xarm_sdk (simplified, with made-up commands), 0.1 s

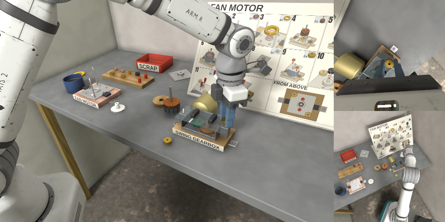R 190 -560 83, -1 0 -100, -100 -7 1, 24. Base. Camera -285 -359 461, 82 -6 -56, -12 -99 -8
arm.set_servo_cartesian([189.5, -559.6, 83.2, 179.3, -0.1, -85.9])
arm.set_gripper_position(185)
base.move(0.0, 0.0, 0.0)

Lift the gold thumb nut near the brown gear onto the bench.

arm.set_servo_cartesian([189.6, -559.4, 86.9, 179.4, 0.0, -87.2])
arm.set_gripper_position(108)
